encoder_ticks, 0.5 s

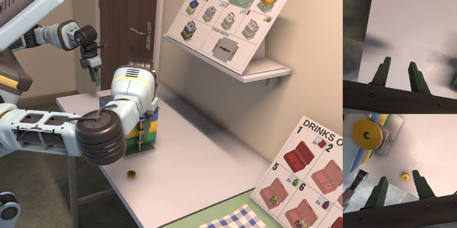R joints 137 55 -91 107 100 -97 8, 500 -287 138, 1 0 -100, 69 -73 0, 50. L joints 122 42 -78 104 -98 96 62, 553 202 106, 20 1 -98, 3 -100 0, 36. Torso joints 317. Base. Camera 47 -1096 711, 51 72 -48, 84 -54 9
3606,2676,1008,3260,3189,945,2143,50,3434,2528,1160,3235,930,3139,2759,36,317,0,0,2048

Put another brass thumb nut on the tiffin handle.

3535,2815,961,3363,3111,1027,2251,50,3435,2528,1160,3235,930,3141,2759,36,317,0,0,2048
